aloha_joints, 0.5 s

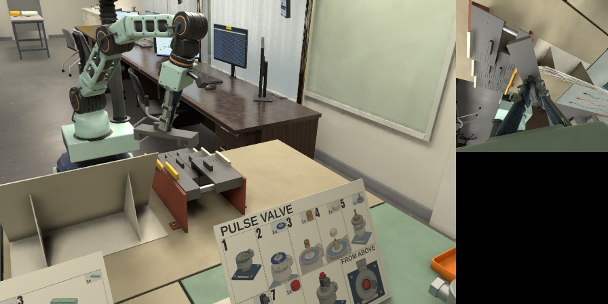R joints -15 41 7 44 -11 112 -22, 544 131 1189, -23 -19 -95, 65 -76 0, 12. Torso joints 365. Base. Camera 1488 -197 1557, -79 44 -42, 48 87 2
[-0.261, 0.712, 0.118, 0.767, -0.188, 1.949, -0.387, 0.08, 0.365, 0.000, 0.000, 0.000]

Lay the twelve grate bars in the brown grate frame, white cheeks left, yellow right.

[-0.303, 0.751, 0.091, 0.836, -0.044, 1.867, 0.031, 0.00, 0.365, 0.000, 0.000, 0.000]
